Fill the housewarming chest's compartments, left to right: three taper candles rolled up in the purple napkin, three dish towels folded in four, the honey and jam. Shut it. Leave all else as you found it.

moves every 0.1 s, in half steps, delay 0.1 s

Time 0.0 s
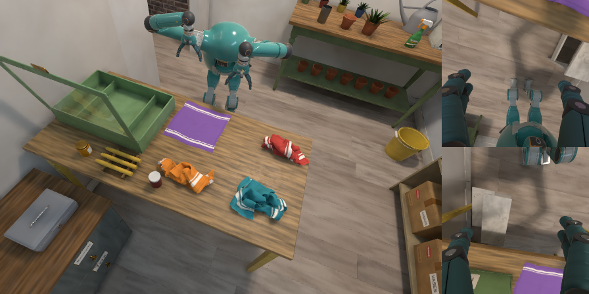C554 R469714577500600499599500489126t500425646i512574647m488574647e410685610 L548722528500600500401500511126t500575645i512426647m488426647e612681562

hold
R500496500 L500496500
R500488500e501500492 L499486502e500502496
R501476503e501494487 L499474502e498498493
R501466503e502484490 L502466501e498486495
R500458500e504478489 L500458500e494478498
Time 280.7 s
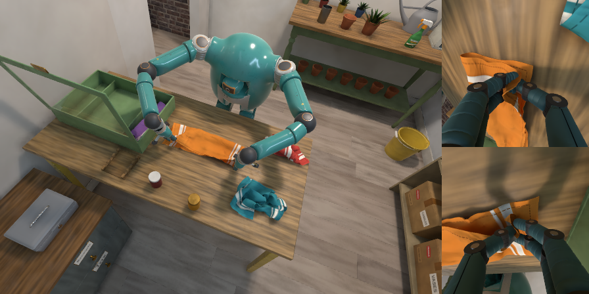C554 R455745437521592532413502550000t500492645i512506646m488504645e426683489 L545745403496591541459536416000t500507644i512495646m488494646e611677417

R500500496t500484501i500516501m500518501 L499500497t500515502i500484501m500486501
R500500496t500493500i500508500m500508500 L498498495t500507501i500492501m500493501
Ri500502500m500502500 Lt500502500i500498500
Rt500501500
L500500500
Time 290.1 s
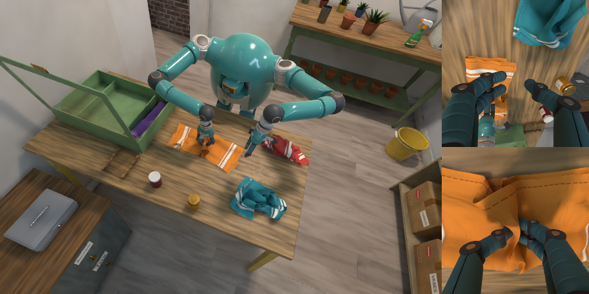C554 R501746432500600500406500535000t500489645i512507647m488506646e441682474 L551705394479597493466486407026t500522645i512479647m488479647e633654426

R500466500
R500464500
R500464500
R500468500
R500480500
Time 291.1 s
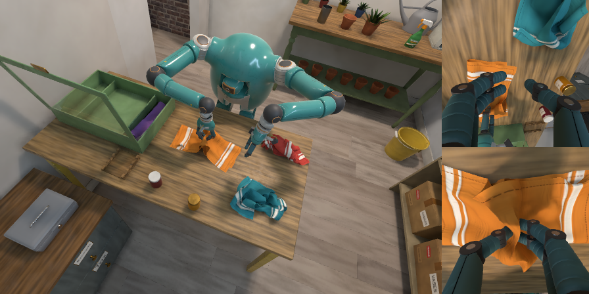C554 R501734432500600500406500535000t500489645i512507647m488506646e440676474 L551705394479597493466486407026t500522645i512479647m488479647e633654426

R496436500
R495438502
R497436501
R497438501
R496438500
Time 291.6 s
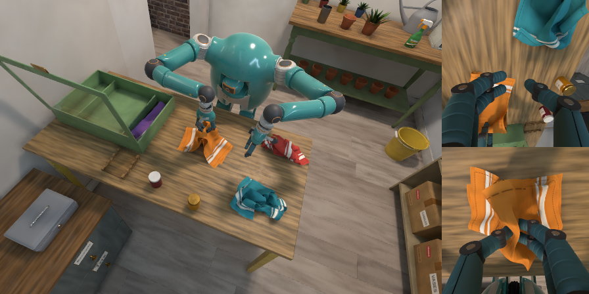C554 R500717432500600500406500535000t500489645i512507647m488506646e440667475 L551705394479597493466486407026t500522645i512479647m488479647e633653426

R492438499
R489438500e499456508
R487438501e499442513
R483440504e497438518
R481440504e496440522
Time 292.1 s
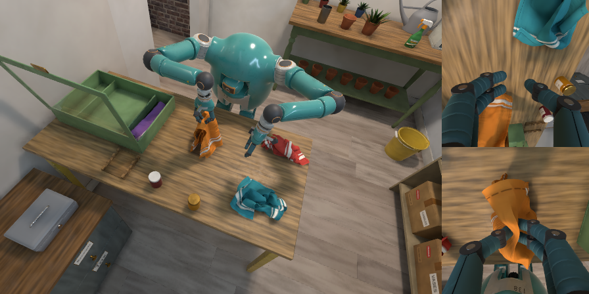C554 R498700433500600500407500536000t500489645i512507647m488506646e440656476 L551705394479597493466486407026t500522645i512479647m488479647e633653426

R480442503e496436526
R480446503e498448523
R487464501499500502500e504470512
hold
hold
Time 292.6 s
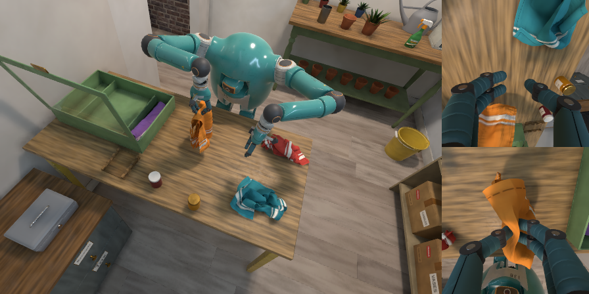C554 R493688433500600500407500536000t500489645i512507647m488506646e439642482 L551705394479597493466486407026t500522645i512479647m488479647e633653426

hold
hold
hold
hold
hold
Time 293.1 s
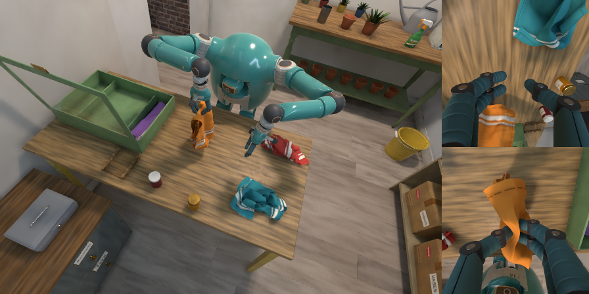C554 R493688433500600500407500536000t500489645i512507647m488506646e440642482 L551705394479597493466486407026t500522645i512479647m488479647e633654426

hold
hold
hold
hold
hold
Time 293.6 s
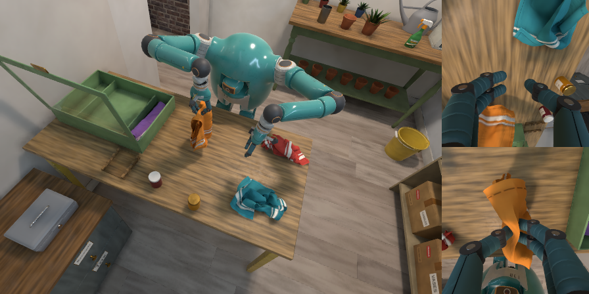C554 R493688433500600500407500536000t500489645i512507647m488506646e440642482 L551705394479597493466486407026t500522645i512479647m488479647e633654426

hold
hold
hold
hold
hold
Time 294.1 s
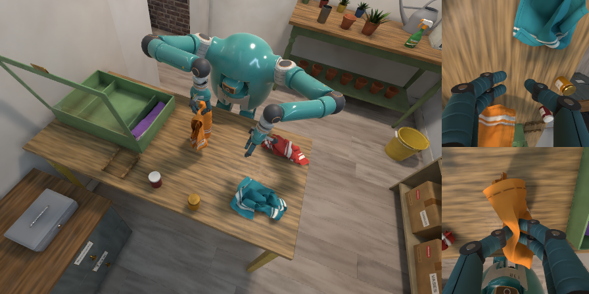C554 R493688433500600500407500536000t500489645i512507647m488506646e440642482 L551705394479597493466486407026t500522645i512479647m488479647e633654426

hold
hold
hold
hold
hold
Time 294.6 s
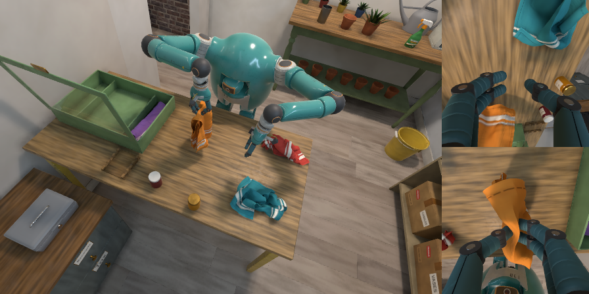C554 R493688433500600500407500536000t500489645i512507647m488506646e440642482 L551705394479597493466486407026t500522645i512479647m488479647e633654426

hold
hold
hold
hold
hold
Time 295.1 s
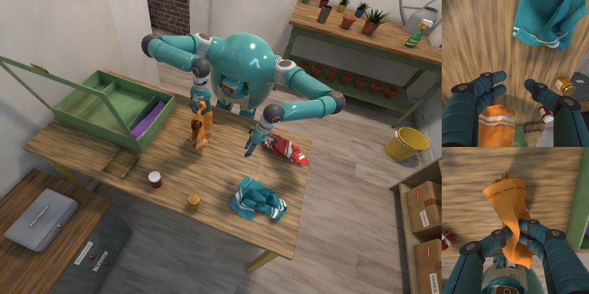C554 R493688433500600500407500536000t500489645i512507647m488506646e440642482 L551705394479597493466486407026t500522645i512479647m488479647e633654426

hold
hold
hold
hold
hold
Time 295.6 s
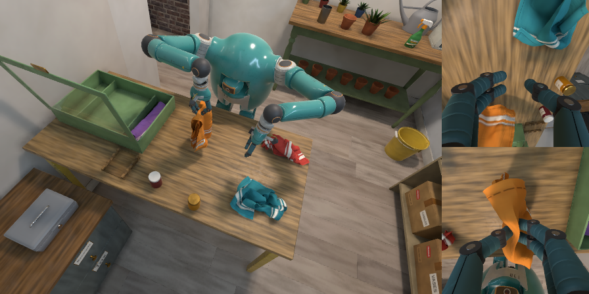C554 R493688433500600500407500536000t500489645i512507647m488506646e440642482 L551705394479597493466486407026t500522645i512479647m488479647e633654426

hold
hold
hold
hold
hold
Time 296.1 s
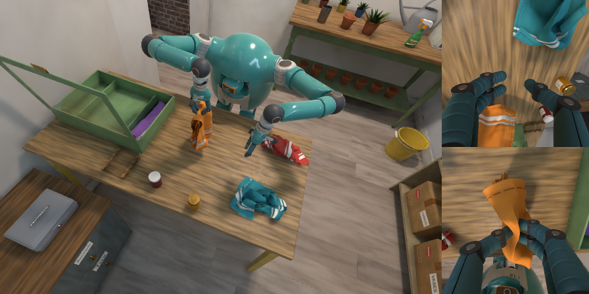C554 R493688433500600500407500536000t500489645i512507647m488506646e440642482 L551705394479597493466486407026t500522645i512479647m488479647e633654426

hold
hold
hold
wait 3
R473484509498500499500
R444470517496500500500
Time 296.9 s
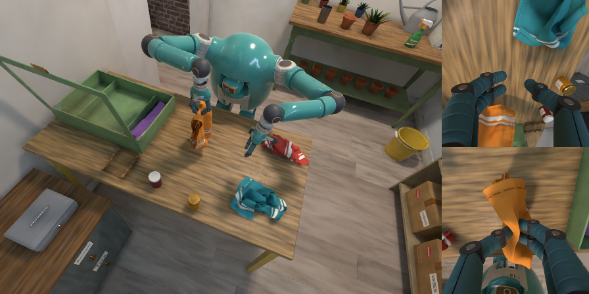C554 R493688433500600500407500536000t500489645i512507647m488506646e440642482 L551705394479597493466486407026t500522645i512479647m488479647e633654426

R431464523495500502500e461472558
R431464523495500502500e467468558
R434464522495500502500e466482555
R434466522e468492550
R428472520497500503500
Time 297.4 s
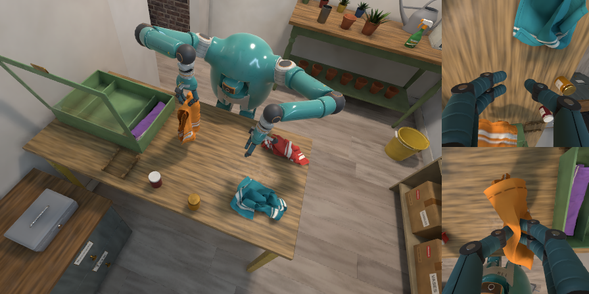C554 R477679439498600495407500536000t500489645i512507647m488506646e430637495 L551705394479597493466486407026t500522645i512479647m488479647e633654426

R422476519497500503500
R412486522499500504500
R405494524500500504500
R403498523500500504500
R402500520500500504500
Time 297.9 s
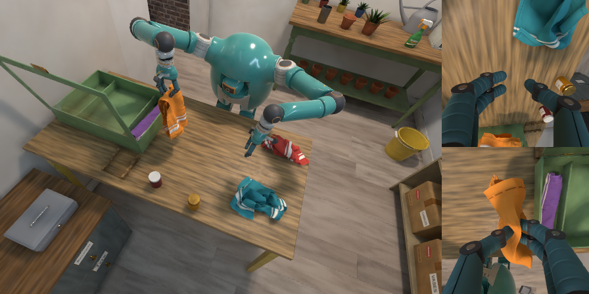C554 R455674445496600494407498536000t500489645i512507647m488506646e422639509 L551705394479597493466486407026t500522645i512479647m488479647e633654426

R402500520
R402500522500500504500e484504547
R401500524500500504500
R403498523500500504500
R403500523500500504500
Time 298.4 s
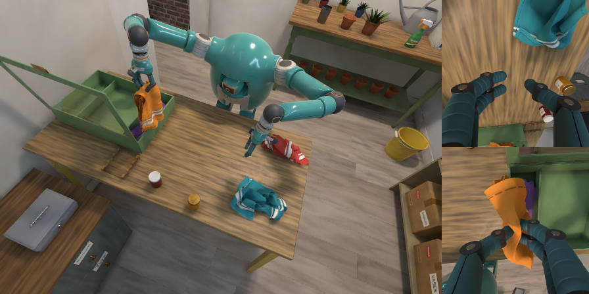C554 R428674451493600494407495535000t500489645i512507647m488506646e416641522 L551705394479597493466486407026t500522645i512479647m488479647e633653426

R402500520500500506500
R402500522
R403502523500500504500
R408504523503500508500
R413508520508502512500
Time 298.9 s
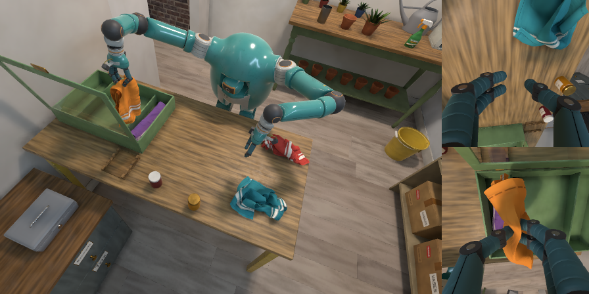C554 R402674458490599495407492535000t500489645i512507647m488506646e414644529 L551705394479597493466486407026t500522645i512479647m488479647e633653426

R415510521509502514500
R415514521509500514500e501500498
R415514521509500514500e502498494
R417512522509502514500
R417514522509502514500
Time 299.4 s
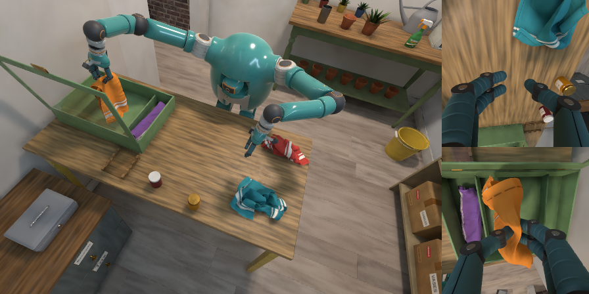C554 R379677464479598503409479535000t500489645i512507647m488506646e414645528 L550705394479597493466486407026t500522645i512479647m488479647e633654426

R419516520509502514500
R429522518509500514500
R441528514508500512500
R457534511505500508500
R469536509502500507500
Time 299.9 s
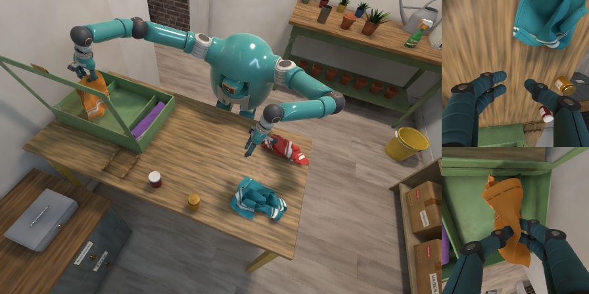C554 R359682470468594512412466533000t500489645i512507647m488506646e414648524 L551705394479597493466486407026t500522645i512479647m488479647e633654426

R476538508502500507500
R478542507502500507500
R479544505
R481542505500500504500
R489526502
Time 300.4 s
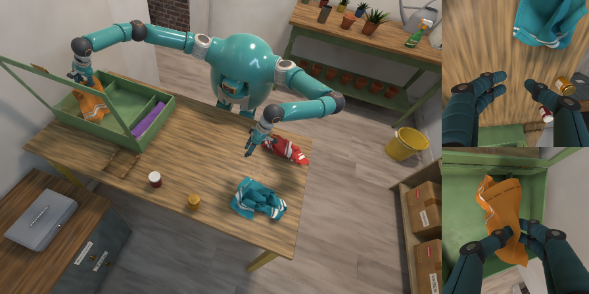C554 R351693472463592514414461532000t500489645i512507647m488506646e412652525 L551705394479597493466486407026t500522645i512479647m488479647e633654426

R496508500
hold
hold
hold
hold
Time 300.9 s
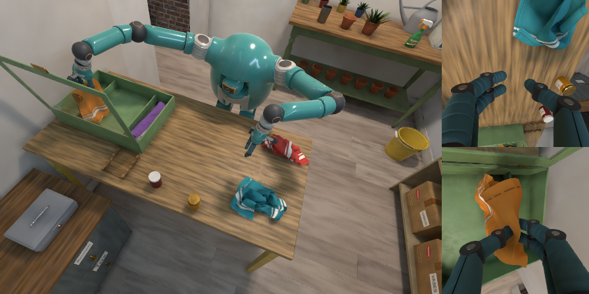C554 R350696472462591514415459532000t500489645i512507647m488506646e412653526 L551705394479597493466486407026t500522645i512479647m488479647e633654426

hold
hold
hold
hold
hold
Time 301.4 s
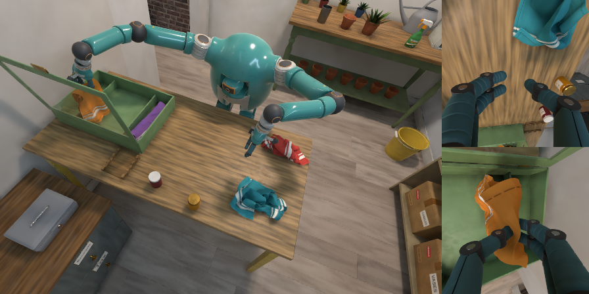C554 R350696472462591514415459532000t500489645i512507647m488506646e412653526 L551705394479597493466486407026t500522645i512479647m488479647e633654426

hold
hold
hold
hold
hold
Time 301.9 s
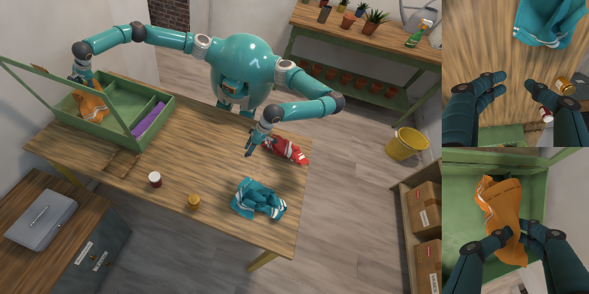C554 R350696472462591514415459532000t500489645i512507647m488506646e412653526 L551705394479597493466486407026t500522645i512479647m488479647e633654426

hold
hold
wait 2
R497502501
R485502505502500505500
R472504511505500510500
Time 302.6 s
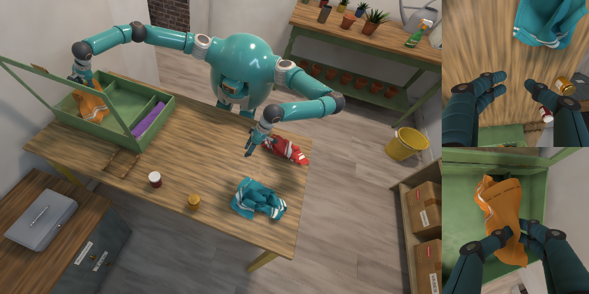C554 R349696473462591514415459532000t500489645i512507647m488506646e412653526 L551705394479597493466486407026t500522645i512479647m488479647e633654426

R465506514504500512500
R462506515504500512500
R466506515504500512500
R472508511505500510500
R485510505503500508500
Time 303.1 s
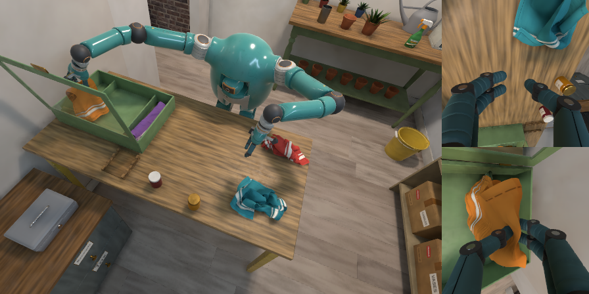C554 R340698476452586518420449530000t500490645i512507647m488506646e412654525 L551705394479597493466486407026t500522645i512479647m488479647e633654426

R498512499
R510512497
R515512495
R523512491
R528512489
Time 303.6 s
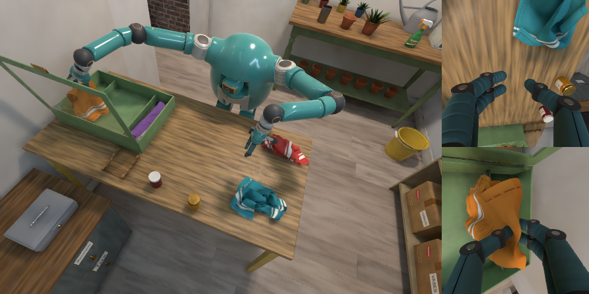C554 R341701476450585519421447530000t500490645i512507647m488506646e411655526 L551705394479597493466486407026t500522645i512479647m488479647e633654426

R534510489
R537510488
R537510488501502503500
R535510486
R535512486e503494503
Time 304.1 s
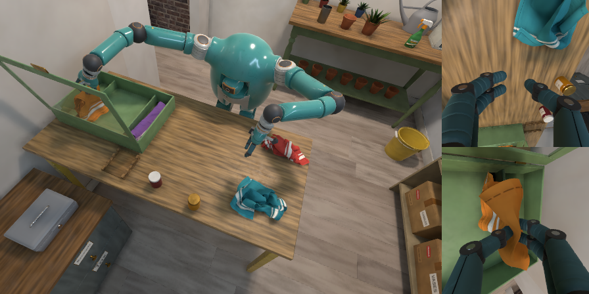C554 R350704473449584519422445530000t500490645i512507647m488506646e411655528 L551705394479597493466486407026t500522645i512479647m488479647e633654426

R535516486
R535518488500500500500
R535520488
R532520489501500503500
R532520489
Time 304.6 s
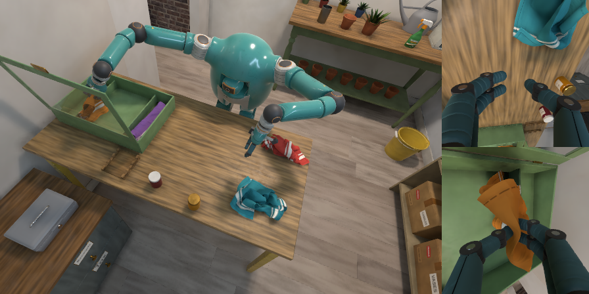C554 R360708469448583519422445530000t500490645i512507647m488506646e411655528 L551705394479597493466486407026t500522645i512479647m488479647e633654426

R530524488
R528526489501500503500
R528528489
R530528490501500503500
R530528490501500503500
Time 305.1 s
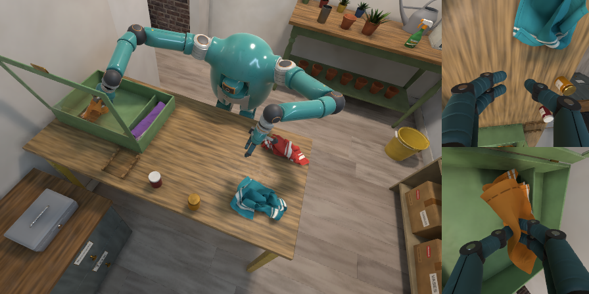C554 R367715466446582520423443529000t500490645i512507647m488506646e411657526 L551705394479597493466486407026t500522645i512479647m488479647e633654426

R527528491501500503500
R525528490
R525528490501500503500
R527530491
R525530490501500503500
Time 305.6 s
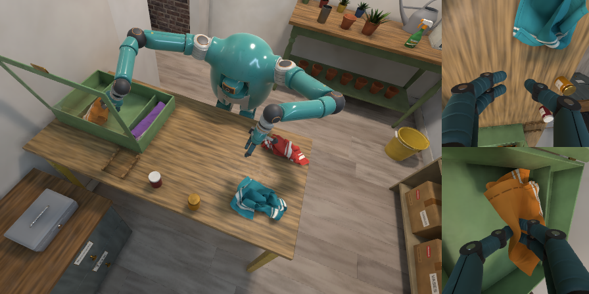C554 R375722463444580521425440529000t500490645i512507647m488506646e411659523 L551705394479597493466486407026t500522645i512479647m488479647e633654426

R525532490e503504480
R525532490
R525530490501500503500
R524528492
R514518497
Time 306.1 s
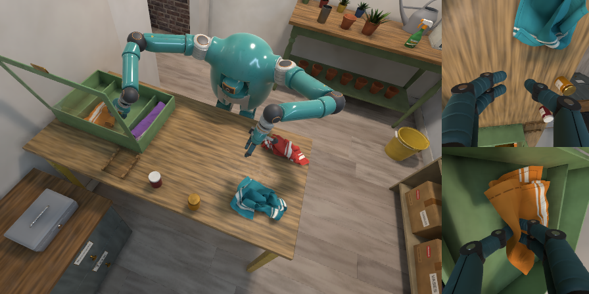C554 R381731461443579522426439528000t500490645i512507647m488506646e412662518 L551705394479597493466486407026t500522645i512479647m488479647e633654426

R504506500
R500500500
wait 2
R506500496
R511502494499500497500
R514502492498500495500
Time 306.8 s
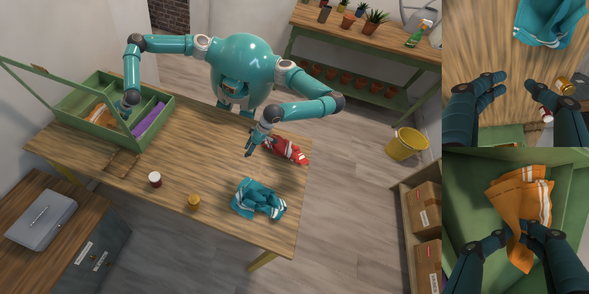C554 R383732460443579522426439528000t500490645i512507647m488506646e412663517 L551705394479597493466486407026t500522645i512479647m488479647e633654426

R514502492498500495500
R515502493498500495500
R514502492
R508500497
R503500499501500498500
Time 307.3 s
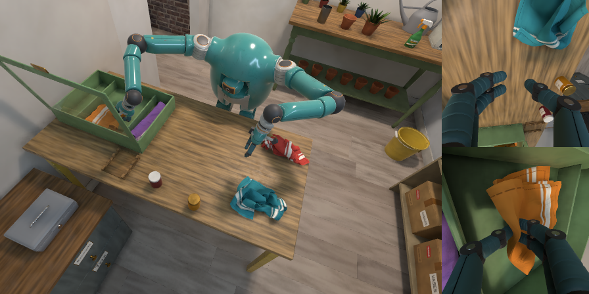C554 R387733458446582520424442529000t500490645i512507647m488506646e412663516 L551705394479597493466486407026t500522645i512479647m488479647e633654426

hold
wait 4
Rt500514492i500488493m500489494
Rt500501498i500502498m500503499
Rt500489500i500513499m500514500
Rt500486501i500516500m500516500
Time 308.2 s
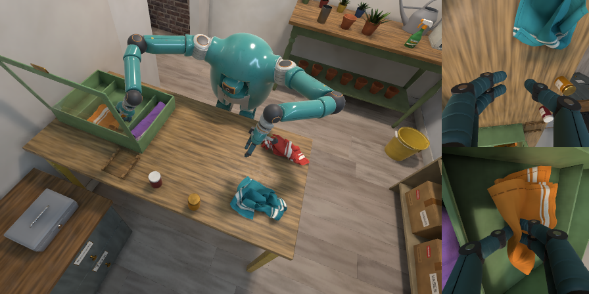C554 R387733458446582520423443529002t500489644i512509646m488508646e412663516 L551705394479597493466486407026t500522645i512479647m488479647e633654426

Rt500486502i500514501m500514501
Rt500494501i500507501m500507501
hold
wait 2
R503498499
hold
